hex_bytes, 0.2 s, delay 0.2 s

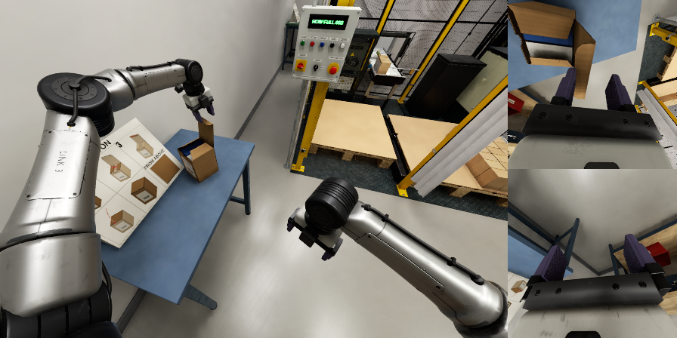R 145 455 174, 0 100 0, 72 0 -69, 94. L -204 381 653, 10 99 11, 69 -15 71, 50. Base. Camera 660, 0 74 68, 100 0 0

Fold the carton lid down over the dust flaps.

8008008008008008000008017EB7C7800800800782800800800
